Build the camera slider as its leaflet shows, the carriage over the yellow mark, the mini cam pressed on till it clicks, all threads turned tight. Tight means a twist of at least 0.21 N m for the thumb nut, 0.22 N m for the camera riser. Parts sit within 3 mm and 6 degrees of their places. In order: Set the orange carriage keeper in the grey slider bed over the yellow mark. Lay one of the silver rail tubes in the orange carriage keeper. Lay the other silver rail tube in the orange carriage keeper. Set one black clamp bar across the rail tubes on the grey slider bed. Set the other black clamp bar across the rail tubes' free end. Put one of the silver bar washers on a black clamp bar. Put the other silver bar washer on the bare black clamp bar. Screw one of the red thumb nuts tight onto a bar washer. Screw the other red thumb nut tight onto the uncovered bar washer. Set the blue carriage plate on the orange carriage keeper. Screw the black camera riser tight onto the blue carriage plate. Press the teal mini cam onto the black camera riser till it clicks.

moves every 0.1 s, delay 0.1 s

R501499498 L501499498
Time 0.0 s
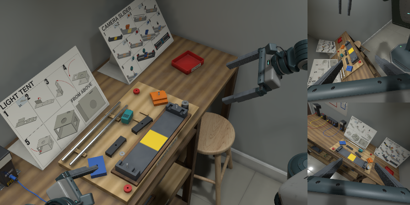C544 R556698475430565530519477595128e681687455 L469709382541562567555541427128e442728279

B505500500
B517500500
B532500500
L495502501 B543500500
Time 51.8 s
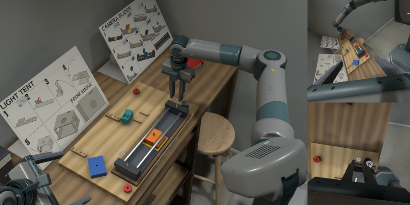C544 R523778541500600500585500447030e600705504 L445709394541562566555541427128e419728290

R500507499
R500516499
R500523499
R500524499
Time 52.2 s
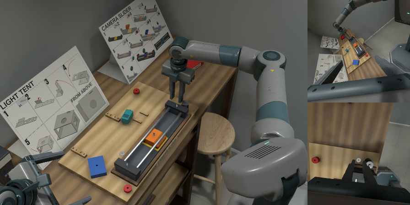C544 R523781541500600500585500447030e600706504 L445709394541562566555541427128e419728290

R501520499
R501514498
R501509498
R500505498
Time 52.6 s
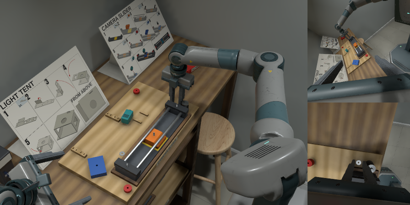C544 R523788542500600500585500447030e599707504 L445709394541562566555541427128e419728290

hold
R500500499
hold
R501499499500500500470
hold
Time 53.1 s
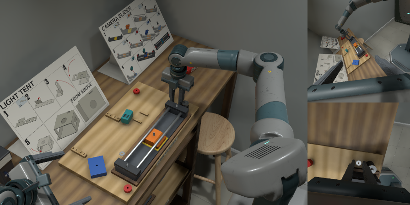C544 R523789541500600500585500447030e599708504 L445709394541562566555541427128e419728290

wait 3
R500499499
hold
hold
R500491499
R500481499
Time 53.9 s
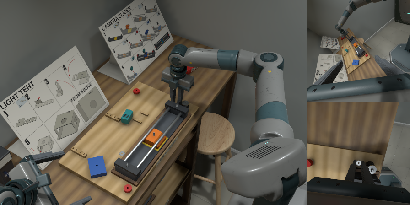C544 R523789541500600500585500447019e599708504 L445709394541562566555541427128e419728290

R500464498
R500450497
R501436495
R501427493
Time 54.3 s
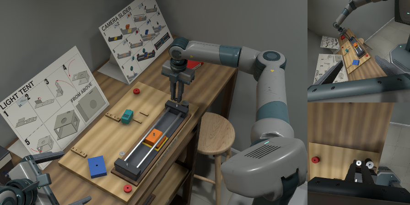C544 R523778541500600500585500448019e600706504 L445709394541562566555541427128e419728290

R501423490
R500424484e494485501 Le499500501
R500438474
R500459465
